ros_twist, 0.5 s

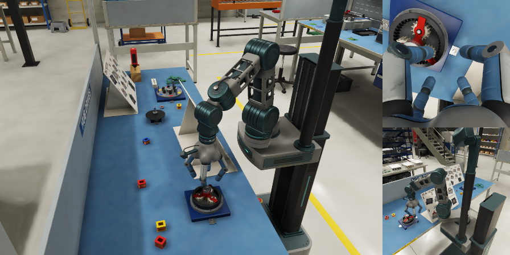R 416 278 944, 1 0 -100, -40 -91 -1, 68, tips 0 -42 158, 45 0 157, 0 45 158, -44 0 158. Base. Camera 636 1059 1656, -18 -83 -53, -98 21 0

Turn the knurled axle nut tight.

twist: {linear: {x: -0.012, y: 0.071, z: 0.000}, angular: {x: 0.00, y: 0.00, z: 0.00}}
gripper: {position: 0.070}
thumb: {thumb_x: 0.000, thumb_y: -0.004, thumb_z: -0.002}
index: {index_x: 0.000, index_y: 0.000, index_z: 0.000}
middle: {middle_x: 0.000, middle_y: 0.000, middle_z: 0.000}
ring: {ring_x: 0.000, ring_y: 0.000, ring_z: 0.000}
cmd_vel: {linear: {x: -0.001, y: 0.000}, angular: {z: 0.005}}
